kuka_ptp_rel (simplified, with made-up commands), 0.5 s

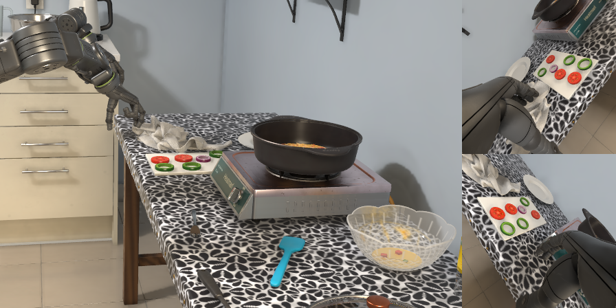R joints 116 12 -107 104 -102 53 -114, 475 100 183, 0 0 -100, 82 58 0, 66, tips 13 0 104, 20 79 106, 5 79 105, -9 34 55, -18 33 50. L joints -61 72 88 126 86 -81 18, 364 437 225, 0 0 -100, -100 0 0, 81, tips 13 10 103, 18 -89 104, 3 -90 105, -11 -90 102, -24 -88 86. Torso joints 605. Base. Camera 749 -1766 682, 1 96 -29, 100 1 5

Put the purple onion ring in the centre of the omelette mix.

R: PTP_REL {A1 -5.10, A2 -8.01, A3 0.15, A4 -2.23, A5 -0.16, A6 -8.53, A7 -12.33}
R: GRIP(66.9)
L: PTP_REL {A1 0.01, A2 0.07, A3 0.03, A4 0.05, A5 -0.02, A6 -0.05, A7 0.10}
